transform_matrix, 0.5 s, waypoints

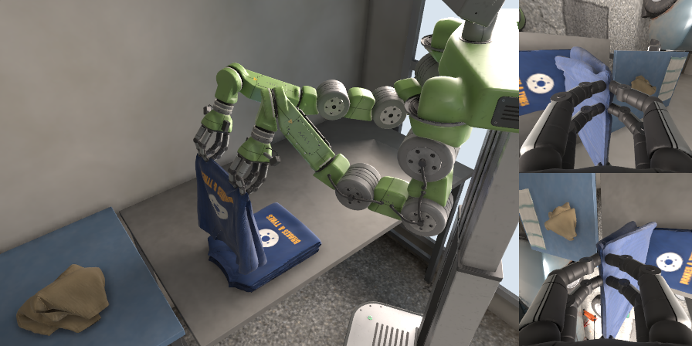R 711 128 414, 26 41 -87, -46 -74 -49, 1, tips 19 -10 146, 18 7 144, -18 8 144, -18 -10 146. L 537 237 414, 26 41 -88, 47 74 48, 1, tips 18 10 145, 18 -7 144, -18 -8 144, -18 9 145. Base. Camera 130 986 1106, 34 -72 -60, -92 -38 -6
right matrix: 0.847 -0.465 0.257 0.711 -0.531 -0.740 0.412 0.128 -0.001 -0.486 -0.874 0.414; gripper: 0.001; thumb: 0.019 -0.010 0.146; index: 0.018 0.007 0.144; middle: -0.018 0.008 0.144; ring: -0.018 -0.010 0.146
left matrix: -0.847 0.466 0.256 0.537 0.532 0.742 0.409 0.237 0.001 0.482 -0.876 0.414; gripper: 0.001; thumb: 0.018 0.010 0.145; index: 0.018 -0.007 0.144; middle: -0.018 -0.008 0.144; ring: -0.018 0.009 0.145
base: 0.000 0.000 0.000

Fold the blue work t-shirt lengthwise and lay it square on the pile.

right matrix: 0.847 -0.464 0.259 0.710 -0.531 -0.739 0.415 0.127 -0.001 -0.489 -0.872 0.415; gripper: 0.000; thumb: 0.019 0.007 0.136; index: 0.018 -0.015 0.131; middle: -0.018 -0.015 0.131; ring: -0.018 0.016 0.131
left matrix: -0.847 0.465 0.257 0.536 0.531 0.741 0.411 0.237 0.001 0.485 -0.874 0.415; gripper: 0.000; thumb: 0.018 -0.008 0.136; index: 0.018 0.016 0.131; middle: -0.018 0.015 0.131; ring: -0.018 -0.015 0.131
base: 0.057 0.087 0.000
